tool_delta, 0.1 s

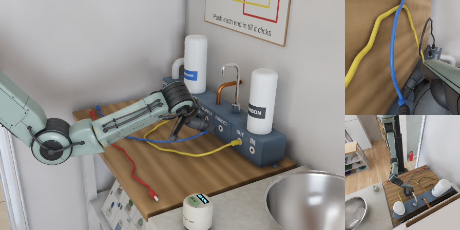R 118 565 1117, 74 62 26, -45 17 88, 1, tips 18 41 128, 25 68 131, 8 54 76, -14 52 67. Base. Camera 1465, 0 41 91, 100 0 0

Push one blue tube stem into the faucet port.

R493501513498500499499t502518491i503482488m500500500r500500500
